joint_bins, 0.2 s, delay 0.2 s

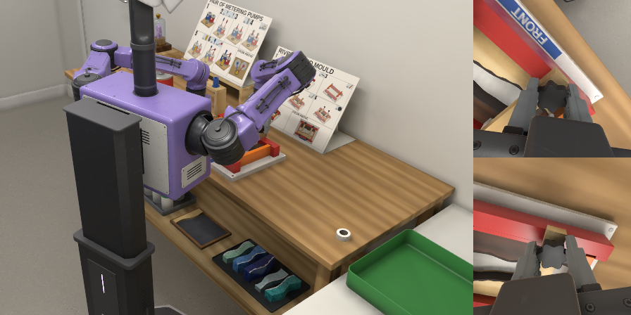R joints 121 16 48 86 -33 -76 61, 542 -83 94, 0 0 -100, 18 -98 0, 34. L joints 94 43 86 120 -55 -105 -49, 406 104 93, 0 0 -100, -35 94 0, 34. Torso joints 746. Base. Camera -906 -912 958, 72 46 -51, 56 -83 4

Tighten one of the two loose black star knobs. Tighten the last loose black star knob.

138 114 110 128 150 139 199 0 115 127 141 128 128 116 48 0 128 128 128 128
